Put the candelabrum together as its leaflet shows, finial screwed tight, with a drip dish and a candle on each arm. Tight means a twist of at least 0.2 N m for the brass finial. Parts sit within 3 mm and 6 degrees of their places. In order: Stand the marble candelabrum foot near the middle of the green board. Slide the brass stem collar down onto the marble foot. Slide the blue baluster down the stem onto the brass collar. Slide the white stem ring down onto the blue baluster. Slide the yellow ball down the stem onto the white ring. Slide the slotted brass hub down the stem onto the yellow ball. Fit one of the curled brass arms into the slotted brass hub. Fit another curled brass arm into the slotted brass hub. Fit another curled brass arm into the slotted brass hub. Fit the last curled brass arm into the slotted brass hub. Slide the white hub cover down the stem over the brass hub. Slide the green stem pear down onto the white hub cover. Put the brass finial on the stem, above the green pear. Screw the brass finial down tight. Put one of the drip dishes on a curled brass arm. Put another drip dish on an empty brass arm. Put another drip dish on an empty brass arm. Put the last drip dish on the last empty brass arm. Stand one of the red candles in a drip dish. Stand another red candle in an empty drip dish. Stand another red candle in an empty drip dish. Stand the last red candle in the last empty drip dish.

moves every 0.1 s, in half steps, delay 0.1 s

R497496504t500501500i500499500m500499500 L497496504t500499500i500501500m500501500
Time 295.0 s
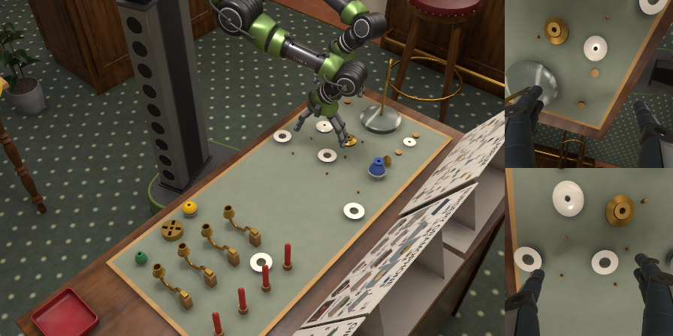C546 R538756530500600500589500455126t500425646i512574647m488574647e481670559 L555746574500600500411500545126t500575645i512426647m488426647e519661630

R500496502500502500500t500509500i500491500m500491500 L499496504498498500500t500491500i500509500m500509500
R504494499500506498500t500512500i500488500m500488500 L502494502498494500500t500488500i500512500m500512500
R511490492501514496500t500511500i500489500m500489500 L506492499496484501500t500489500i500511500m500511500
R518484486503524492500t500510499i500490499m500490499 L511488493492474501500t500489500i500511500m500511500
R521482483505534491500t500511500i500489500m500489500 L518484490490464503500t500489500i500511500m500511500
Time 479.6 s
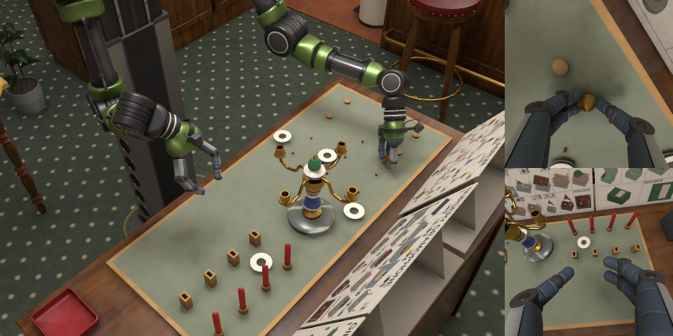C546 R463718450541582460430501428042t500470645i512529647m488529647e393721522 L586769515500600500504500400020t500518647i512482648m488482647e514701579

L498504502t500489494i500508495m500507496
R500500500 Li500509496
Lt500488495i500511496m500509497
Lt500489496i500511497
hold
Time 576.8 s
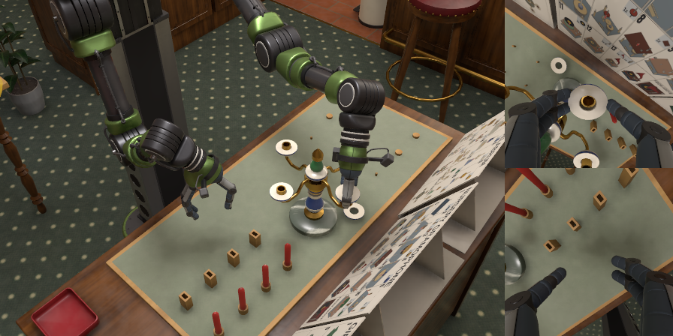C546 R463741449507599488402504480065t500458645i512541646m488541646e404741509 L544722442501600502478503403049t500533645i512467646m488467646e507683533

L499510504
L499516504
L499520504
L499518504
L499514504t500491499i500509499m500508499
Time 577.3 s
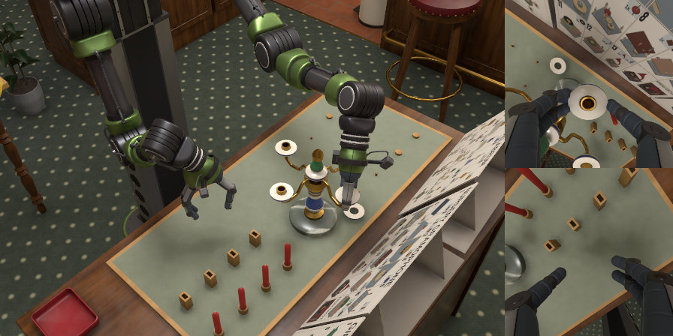C546 R463741449507599488402504480065t500458645i512541646m488541646e404741509 L544725442501600503478503403049t500533645i512467646m488467646e507684534

Lt500497500i500503500m500503500
Lt500501500i500499500m500499500
Lt500502500i500498500m500498500
Lt500503500i500497500m500497500
L497500504i500497500m500497500
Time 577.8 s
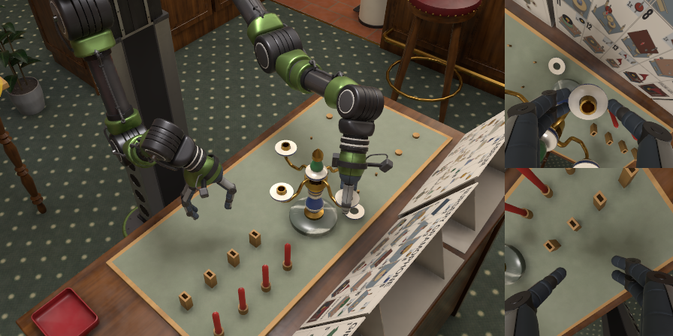C546 R463741449507599488402504480065t500458645i512541646m488541646e404741509 L544726442501600502478503403053t500535645i512465647m488465646e507684534

Li500498500m500498500
Lt500502500
Lm500499500
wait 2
L499490504t500504500i500496500m500496500
L501480504
L506466503
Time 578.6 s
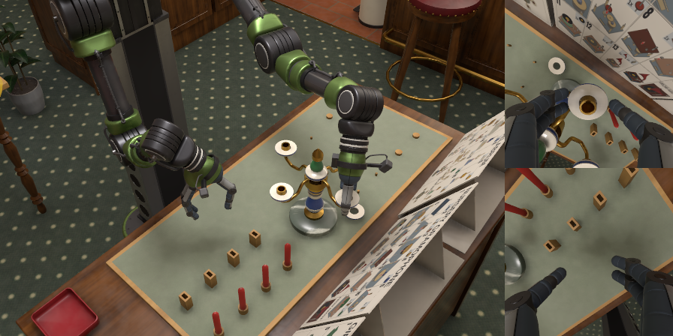C546 R463741449507599488402504480065t500458645i512541646m488541646e404741509 L544726442501600502478503403061t500540645i512462647m488461646e506684534

L514462502
L528468502498498500500
L544482504496498499500
L559510512494498499500
L565536523494500499500
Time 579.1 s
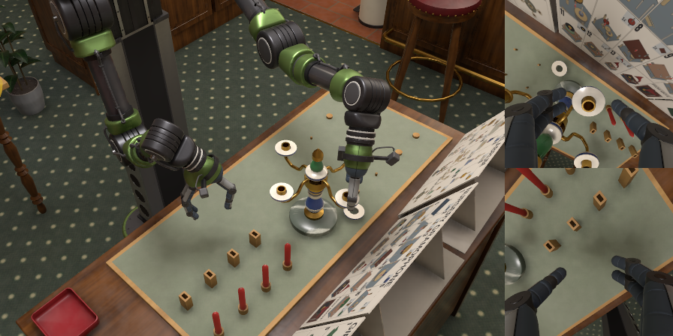C546 R463741449507599488402504480065t500458645i512541646m488541646e404740509 L549720442501600501478502402065t500542645i512460647m488460646e510678533

L561570537494502501500
L554592550496506501500
L540610562499510504500
L524616570501516506500
L506616574503520507500
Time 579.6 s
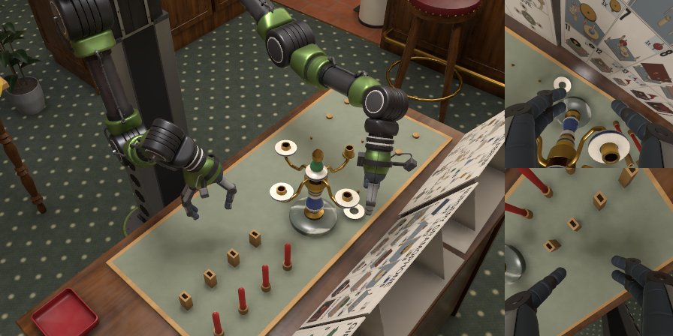C546 R463741449507599488402504480065t500458645i512541646m488541646e404741509 L560737450500600499475499403065t500542645i512460647m488460646e515686540

L491612578505524509500
L480598572507526507500
L475582565507524507500
L475562551505522505500
L478546539503516505500
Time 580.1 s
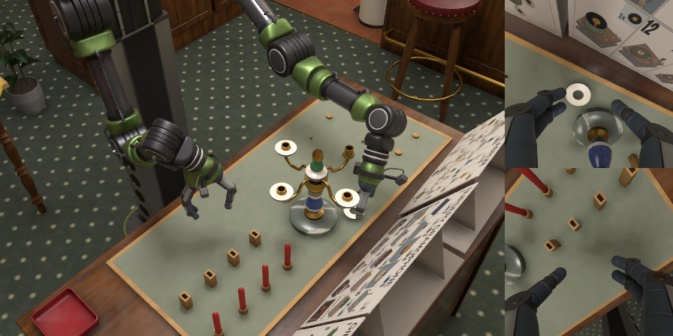C546 R463741450507599488402504480065t500458645i512541646m488541646e404741509 L558758464495600503459501409065t500542645i512460647m488460646e515699547

L486530528503512505500
L491518519
L494508511
hold
hold
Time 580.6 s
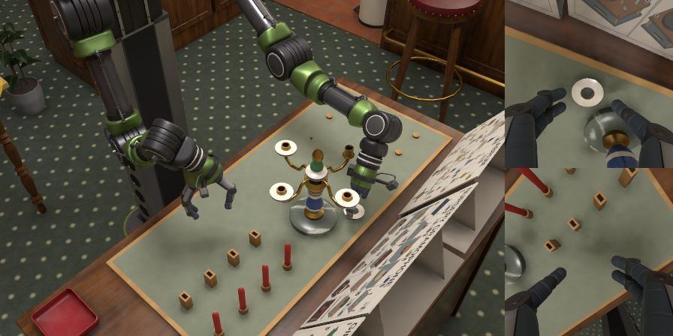C546 R463741449507599488402504480065t500458645i512541646m488541646e404740509 L556763468493600506453502412065t500542645i512460647m488460646e514701549

L497498504
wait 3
L499506504
L501516506
L501528506
L501534506
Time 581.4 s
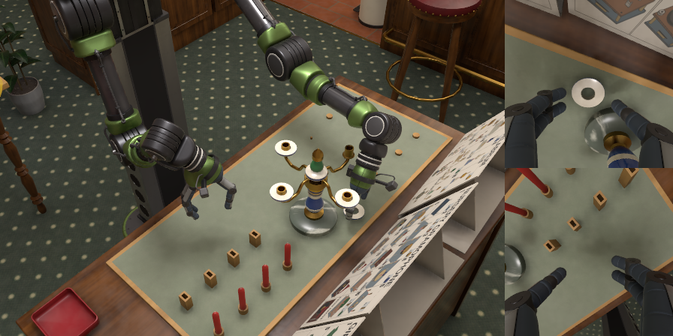C546 R463741449507599488402504480065t500458645i512541646m488541646e404740509 L556765469493600506453502412065t500542645i512460647m488460646e514701549

L499530504
L499522504
L497512504
hold
hold
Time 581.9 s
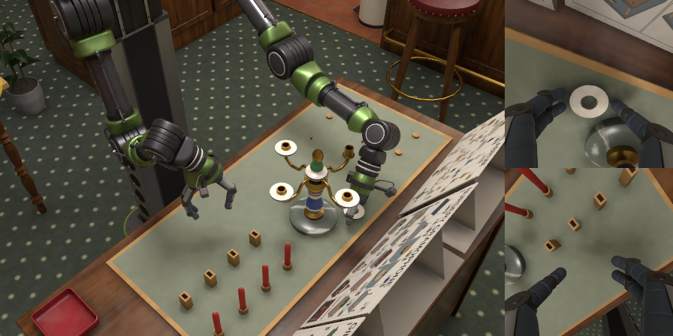C546 R463741449507599488402504480065t500458645i512541646m488541646e404740509 L556770469493600506453502412065t500542645i512459647m488460646e515700549

Lt500495500i500504500m500504500
Lt500488500i500512500m500512500
Lt500488500
L498500502t500490500i500512500m500511500
Lt500499500i500500499m500502500
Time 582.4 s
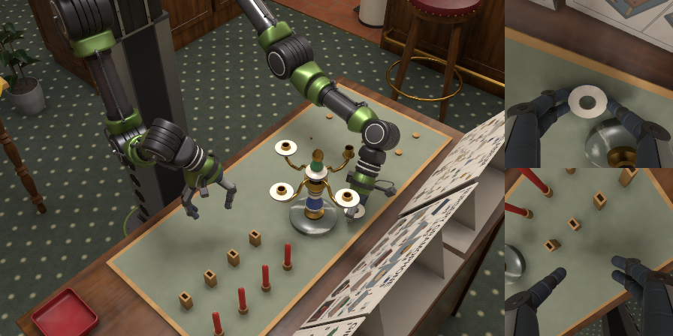C546 R463741450507599488402504480065t500458645i512541646m488541646e404740509 L556770469493600506453502412051t500533645i512465647m488466647e515700549

Lt500494499i500503499m500506499
Lt500489497i500507498m500510497
Lt500488497i500509499m500512498
Lt500487497i500510499m500513498
Lm500513498
hold
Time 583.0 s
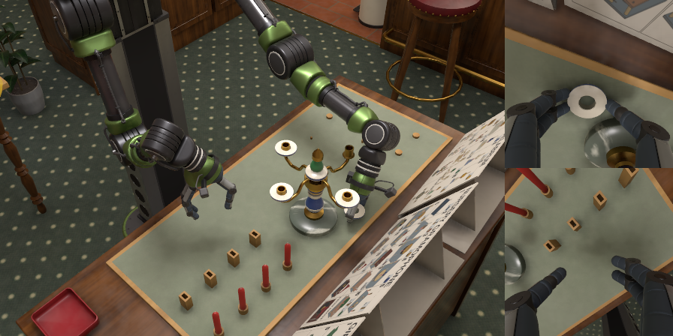C546 R463741450507599488402504480065t500458645i512541646m488541646e404740509 L556770469493600506453502412049t500532645i512465646m488466647e515700548

hold
L497496504
L497490504
L498478502
L498462502
L498440500500498500500
L498418498502494500500
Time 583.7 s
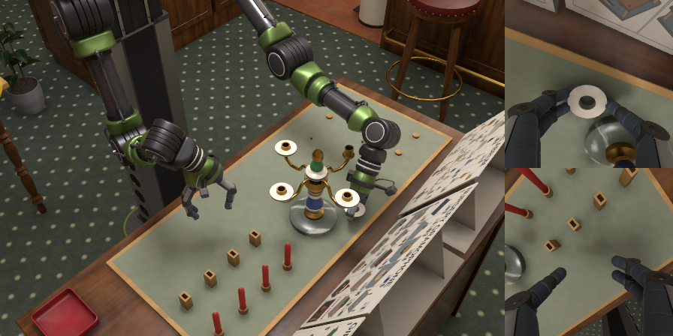C546 R463741449507599488402504480065t500458645i512541646m488541646e404741509 L556767469493600506453502412049t500532645i512466647m488466647e514701549

L504394503502488500500
L511376510502484500500
L518366519500480500500
L522362519500478500500
L518364517500476500500
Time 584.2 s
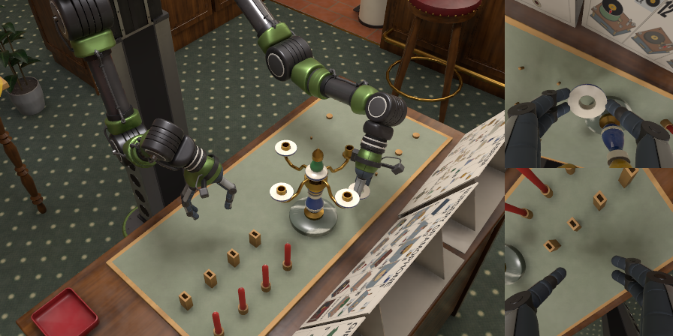C546 R463741449507599488402504480065t500458645i512541646m488541646e404740509 L558744470493600505462502408049t500532645i512466647m488466647e515701550

L514368512500474500500
L504386513500474500500
L494404517498474500500
L483428534498476500500
L475446549500478500500
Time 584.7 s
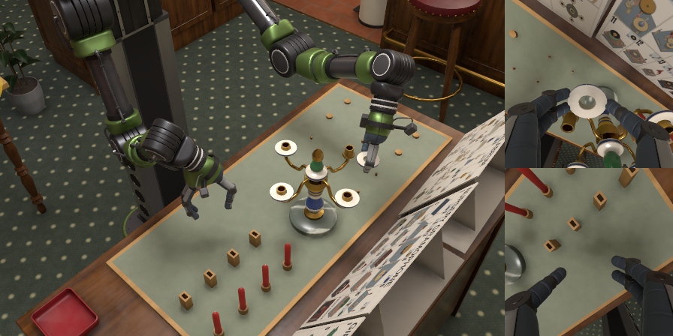C546 R463741449507599488402504480065t500458645i512541646m488541646e404740509 L560721472492600503479502402049t500532645i512466647m488466647e516699549

L472462555500484500500
L475476549502488500500
L481486538
L486492524502496502500
L492494515
